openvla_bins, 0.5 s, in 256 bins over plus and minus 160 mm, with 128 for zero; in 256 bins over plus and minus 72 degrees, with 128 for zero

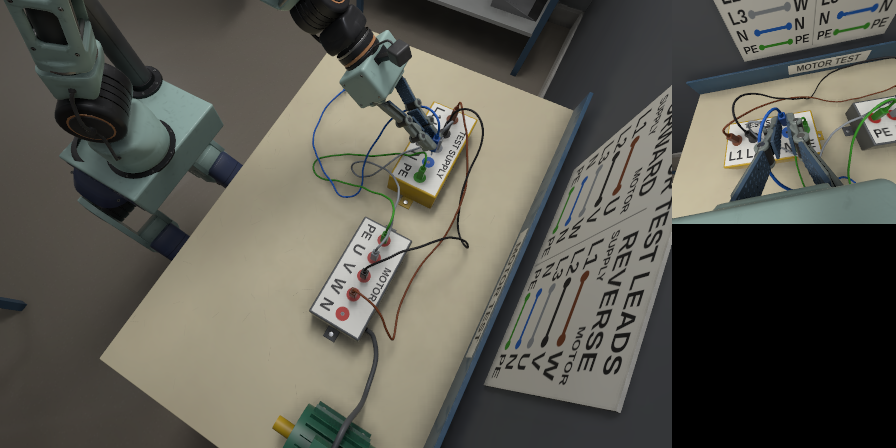R 163 -156 654, 67 58 47, -46 82 -35, 11. Base. Camera 700, -5 -35 -94

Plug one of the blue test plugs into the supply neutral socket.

129 136 146 135 131 133 0 128 128 128
